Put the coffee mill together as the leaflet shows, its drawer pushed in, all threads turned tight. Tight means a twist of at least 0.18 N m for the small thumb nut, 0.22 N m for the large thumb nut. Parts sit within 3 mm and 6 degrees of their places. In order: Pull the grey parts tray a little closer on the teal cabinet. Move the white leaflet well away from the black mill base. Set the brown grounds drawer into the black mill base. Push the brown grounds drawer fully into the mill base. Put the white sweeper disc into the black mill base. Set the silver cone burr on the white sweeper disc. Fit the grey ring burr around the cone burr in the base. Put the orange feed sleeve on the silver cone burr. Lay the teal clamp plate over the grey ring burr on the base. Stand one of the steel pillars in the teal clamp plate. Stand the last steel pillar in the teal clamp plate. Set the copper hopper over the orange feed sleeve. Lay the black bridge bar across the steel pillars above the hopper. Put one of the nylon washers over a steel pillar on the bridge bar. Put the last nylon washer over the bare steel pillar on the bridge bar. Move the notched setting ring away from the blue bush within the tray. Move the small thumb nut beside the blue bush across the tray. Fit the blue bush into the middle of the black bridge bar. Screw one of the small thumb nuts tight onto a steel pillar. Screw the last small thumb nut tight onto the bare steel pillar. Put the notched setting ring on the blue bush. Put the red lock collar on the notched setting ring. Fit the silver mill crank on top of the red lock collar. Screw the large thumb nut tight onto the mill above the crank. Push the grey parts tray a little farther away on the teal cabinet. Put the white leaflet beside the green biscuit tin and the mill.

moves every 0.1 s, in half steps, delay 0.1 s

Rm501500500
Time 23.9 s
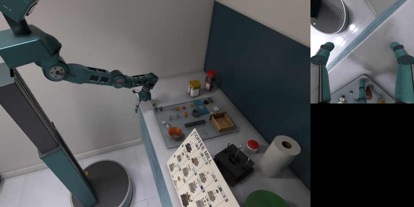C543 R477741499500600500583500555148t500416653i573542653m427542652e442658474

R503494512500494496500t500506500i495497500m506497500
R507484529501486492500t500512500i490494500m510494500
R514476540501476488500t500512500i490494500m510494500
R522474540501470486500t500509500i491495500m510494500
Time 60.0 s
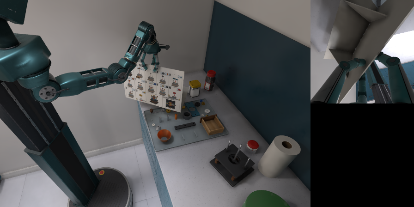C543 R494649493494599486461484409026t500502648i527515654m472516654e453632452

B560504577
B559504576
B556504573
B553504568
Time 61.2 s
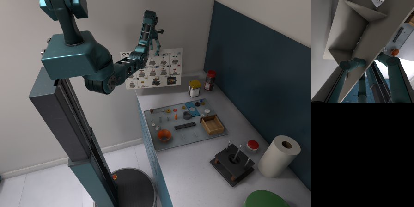C543 R493650538501599484506484401026t500502648i527515654m472516654e474632482

R498496498
hold
hold
R503506496 B500500500
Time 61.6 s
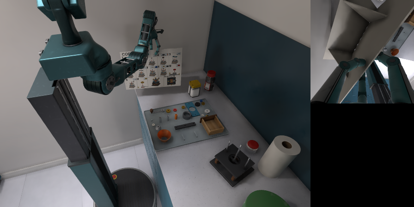C543 R492649537501599484506484401026t500502648i527515654m472516654e474632482

R505514491500498500500
R508526485500496500500
R513536482500494500500
R515544482500494500500
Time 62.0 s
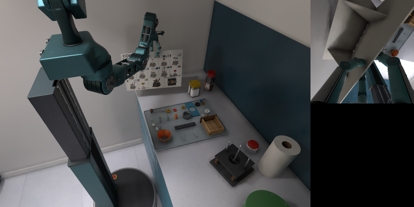C543 R494653536501599484507484402026t500502648i527515654m472516654e475635481

R514550484500496500500
R512548485500496500500
R508542489500496500500
R505534491
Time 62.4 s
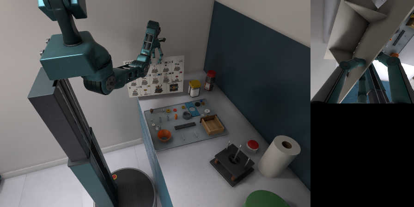C543 R497663532502599484511484402026t500501648i527515654m472516654e476644477

R503528492
R503524496500498500500
R502524498
R502524498
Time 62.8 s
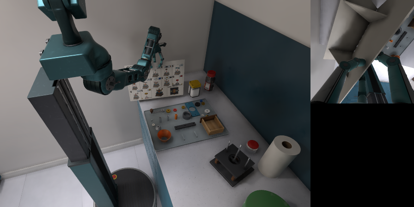C543 R498670531502599484513484402026t500502648i527515654m472516654e476649474

R500524502502500500500
R498520514
R495516526504500501500
R493512537506500501500
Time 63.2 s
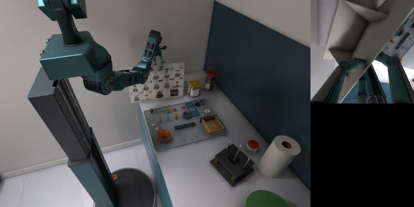C543 R498676532502599485513484402027t500502648i527515654m472516654e475651473

R494516544
R494518544504500501500
R494522542506500501500
R495524540
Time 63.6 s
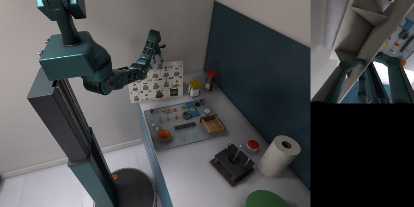C543 R497678541502599488513488402025t500501648i526515654m472516654e474646476

R495526536504500503500
R496528532506500503500
R496530530
R497528526504500501500
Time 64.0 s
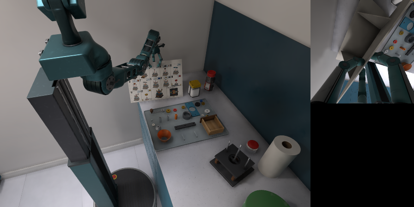C543 R495680550501600491513491401026t500499649i527515654m473516654e473641479

R498526518t500516489m505498499
R499522508i495498499m504498499
Ri495498499m504498499
hold
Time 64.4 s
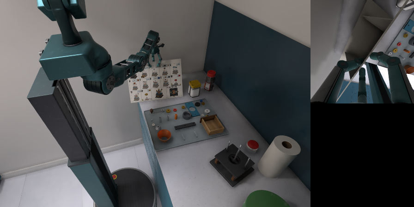C543 R495683555501600493513493401027t500497651i527515654m473516654e473636481

hold
Rt500493499i510506501m490506501
hold
Rt500493499i511506501m489506501
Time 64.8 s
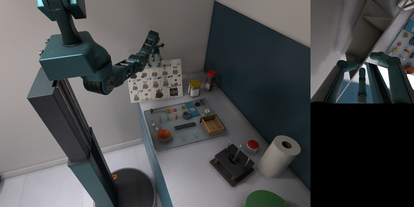C543 R495683555501600493513493401028t500497650i527516654m472516654e473636481

Rt500493499i510506500m490506500
Rt500493498i506504499m494504499
Rt500491499i503502499m497502499
Rt500490502
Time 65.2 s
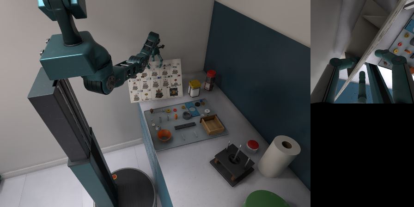C543 R495685554501600493513493401055t500486649i540523654m459524654e473638481

Rt500493504m501500500
Rt500503503i499500500
Rt500507502
Rt500510500
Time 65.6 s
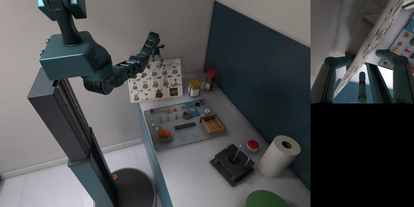C543 R495685554501600493513493401062t500477652i540523654m459524654e473638481

Rt500512498
Rt500514495
Rt500511494
Rt500503495
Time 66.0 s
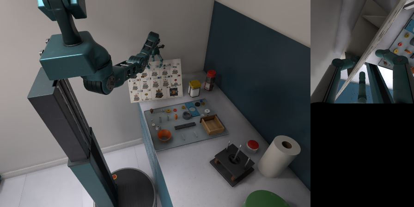C543 R495685554501600493513493401052t500490651i540523654m459524654e473638481

Rt500493498
Rt500491500
Rt500487503
Rt500484506
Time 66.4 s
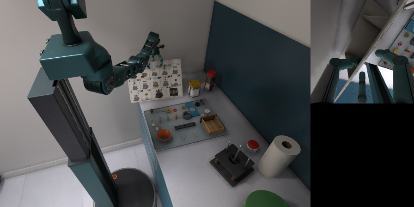C543 R495685554501600493513493401054t500487648i540523654m459524654e473638481

Rt500489506
Rt500500504
Rt500486501i512507499m487507499
Rt500482502i514508500m486508500
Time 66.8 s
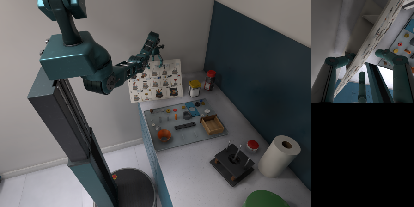C543 R495685554501600493513493401063t500474654i540523654m459524654e473638481

Ri514508499m487508499
Rt500481501i510506499m491505499
Rt500484499
Rt500485498
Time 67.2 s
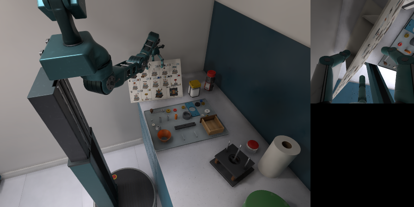C543 R495685554501600493513493401098t500454656i555532653m445532653e473638481

Rt500486497
Rt500489498
Rt500493498
hold
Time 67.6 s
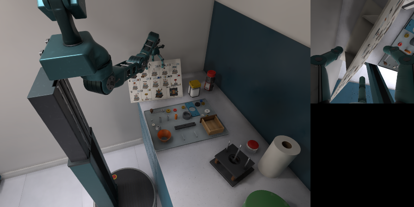C543 R495685554501600493513493401115t500435653i558533653m442533653e473638481

hold
hold
E498501
E484502
E460504
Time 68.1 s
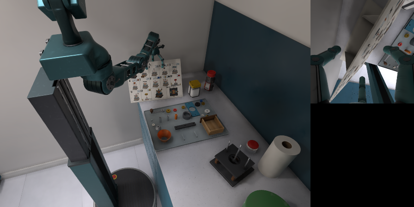C543 R495685554501600493513493401117t500433652i558533653m442533653e473638481

E430507
E401510
E375513
E355514
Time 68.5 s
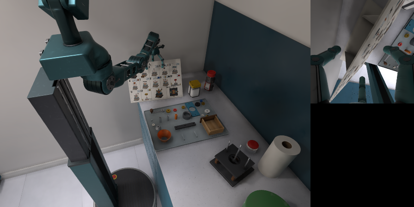C543 R495685554501600493513493401117t500433652i558533653m442533653e473638481

E342516
E336516
E337516
E347515
